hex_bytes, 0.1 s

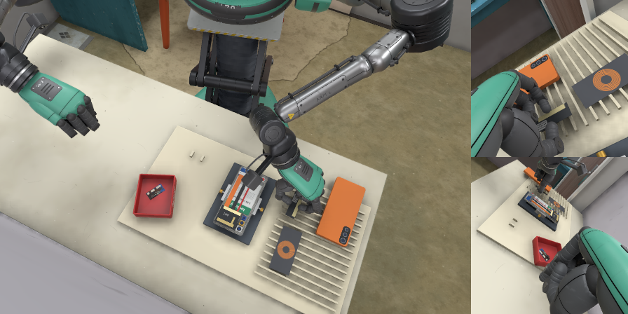R -280 591 356, 18 98 -9, 88 -20 -43, 0, tips 21 44 80, 18 47 124, 6 44 74, -10 40 67, -23 39 60. L 141 696 220, -6 99 -15, -90 2 44, 6, tips 18 -31 106, 19 -60 108, 6 -44 67, -10 -42 60, -21 -40 54. Base. Camera 720, 2 90 44, 100 -2 0

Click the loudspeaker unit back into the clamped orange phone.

800800800800800800FFF80080080080080080080080080080080080080080080080F7FC7BB800800800F63800800800800800800800800800800800800800800800800800800
